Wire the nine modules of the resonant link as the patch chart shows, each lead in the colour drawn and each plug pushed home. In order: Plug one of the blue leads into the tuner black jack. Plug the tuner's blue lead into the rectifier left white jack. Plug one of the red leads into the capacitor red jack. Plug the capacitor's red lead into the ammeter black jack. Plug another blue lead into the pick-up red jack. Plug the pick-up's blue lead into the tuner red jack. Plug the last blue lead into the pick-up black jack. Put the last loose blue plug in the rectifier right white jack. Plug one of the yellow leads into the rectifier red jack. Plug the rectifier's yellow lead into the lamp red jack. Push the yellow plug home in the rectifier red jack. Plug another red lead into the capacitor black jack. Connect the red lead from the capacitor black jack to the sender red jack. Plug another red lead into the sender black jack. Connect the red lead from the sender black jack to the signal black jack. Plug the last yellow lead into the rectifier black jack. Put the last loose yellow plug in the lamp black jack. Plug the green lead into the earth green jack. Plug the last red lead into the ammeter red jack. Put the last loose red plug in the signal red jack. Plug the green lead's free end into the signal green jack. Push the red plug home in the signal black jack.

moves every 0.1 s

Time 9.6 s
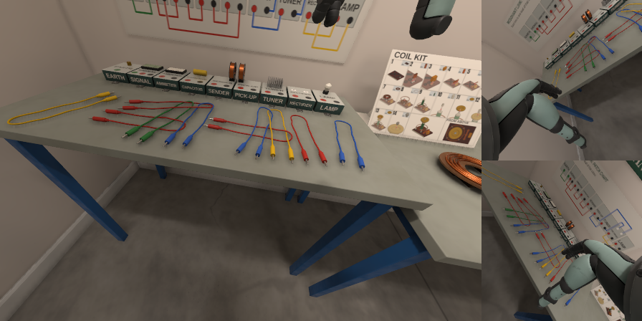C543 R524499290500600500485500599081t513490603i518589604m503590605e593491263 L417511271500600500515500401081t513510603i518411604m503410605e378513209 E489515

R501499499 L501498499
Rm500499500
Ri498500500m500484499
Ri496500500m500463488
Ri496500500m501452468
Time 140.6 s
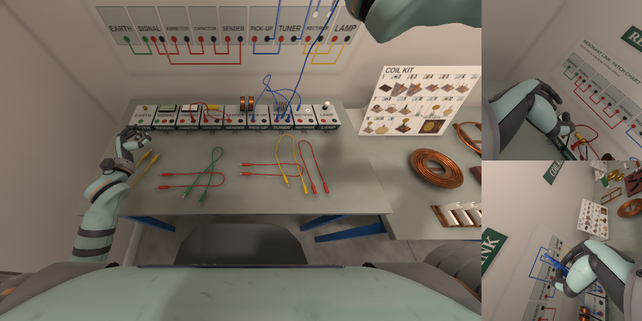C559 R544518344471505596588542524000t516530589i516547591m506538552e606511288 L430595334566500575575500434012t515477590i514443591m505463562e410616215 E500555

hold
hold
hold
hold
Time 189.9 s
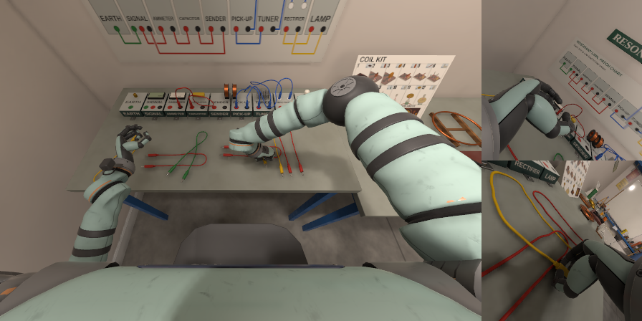C559 R527645334500600501599500513000t514530589i516547591m506537558e555553312 L430595334566500575575500434012t515477590i514443591m505463562e410616215 E500555

Rm500500497
hold
hold
R502499499i504481485m500500498
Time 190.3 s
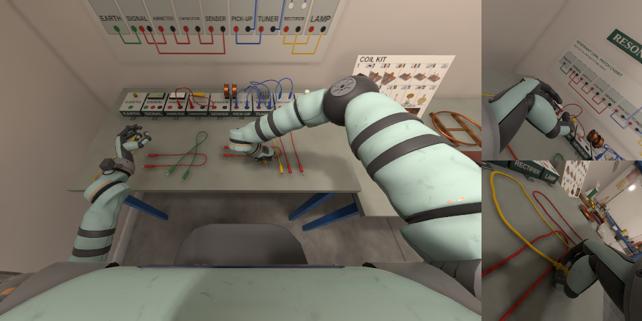C559 R527645334500600501599500513000t514530589i516547591m506537555e555553312 L430595334566500575575500434012t515477590i514443591m505463562e410616215 E500555

hold
hold
Rm500501498
hold
hold
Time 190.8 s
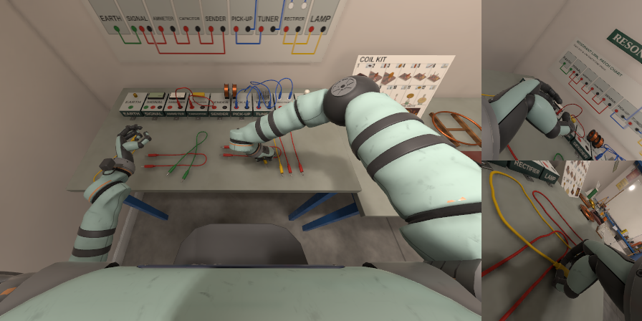C559 R527646334500600501599500513000t514530589i516547591m506538553e555553312 L430595334566500575575500434012t515477590i514443591m505463562e410616215 E500555

R501493499
R501487499
R501478500
R502470500500500501500
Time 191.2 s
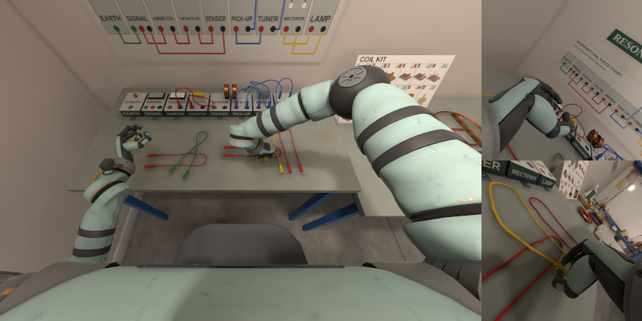C559 R527639334500600501599500513000t514530589i516547591m506538552e556549313 L430595334566500575575500434012t515477590i514443591m505463562e410616215 E500555

R504462502501498503500
R506457504502496505500
R509452506502495508500e532465496
R510450508503494510500e538465492
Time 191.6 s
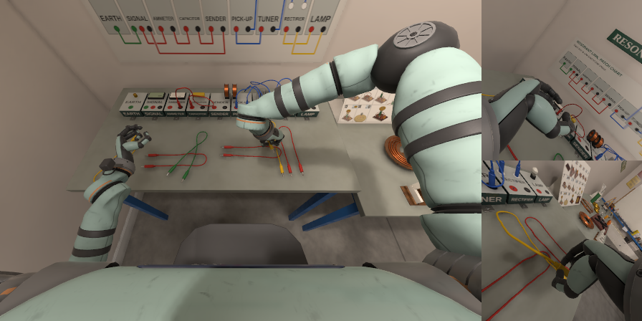C559 R530619337489599504598509520000t514530589i516547591m506538552e566534312 L430595334566500575575500434012t515477590i514443591m505463562e410616215 E500555

R511449510504494510500e536467489
R511449510504494510500
R511449509503494510500
R511449509504493510500
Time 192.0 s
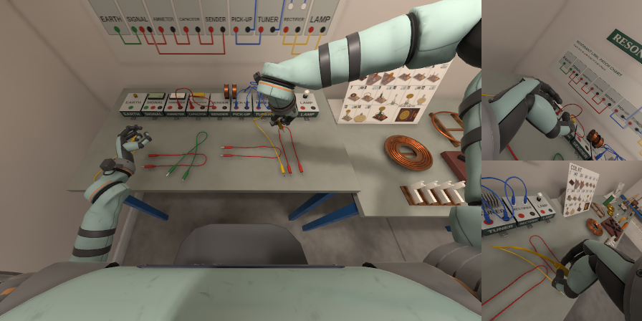C559 R533597342474596509593523530000t514530589i516547591m506538552e582520306 L430595334566500575575500434012t515477590i514443591m505463562e410616215 E500555

R511449509505493510500
R510450508505494511500
R507452505506494512500
R505453503509494513500
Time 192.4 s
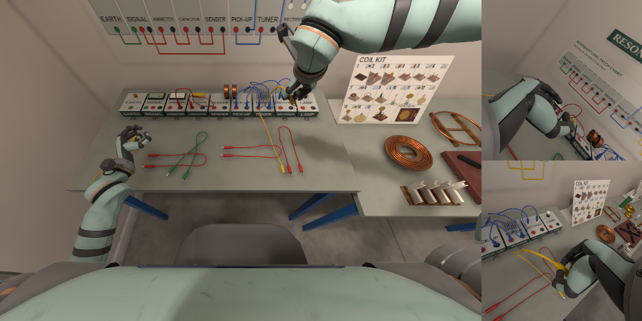C559 R536576345456589514584535542000t514530589i516547591m506538552e597512295 L430595334566500575575500434012t515477590i514443591m505463562e410616215 E500555

R505454502510495514500
R504454501510495514500
R503455501510495514500
R503455502510495515500
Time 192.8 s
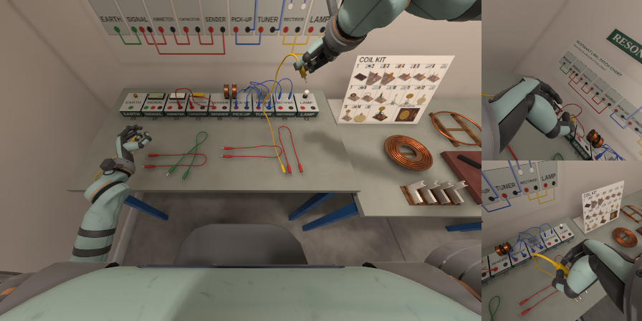C559 R537558346440577522574543553000t514530589i516547591m506538552e608510284 L430595334566500575575500434012t515477590i514443591m505463562e410616215 E500555

R503455502510495515500
R503455502510495514500
R503455502511494514500
R503455501511494515500
